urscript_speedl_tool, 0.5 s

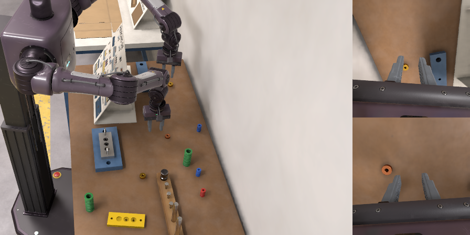R 23 1340 1281, -1 100 0, -98 -1 -21, 39. L 68 1249 1545, 0 100 0, -100 0 8, 28. Base. Camera 1401, 6 70 71, 100 -8 0

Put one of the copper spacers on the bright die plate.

speedl(in_tool([0.018, -0.098, 0.034, 0.00, 0.00, 0.00]), a=5) # right
rq_move(165) # right
speedl(in_tool([0.000, 0.000, 0.000, 0.00, 0.00, 0.00]), a=5) # left
rq_move(190) # left
set_base([0.000, 0.000, 0.000])
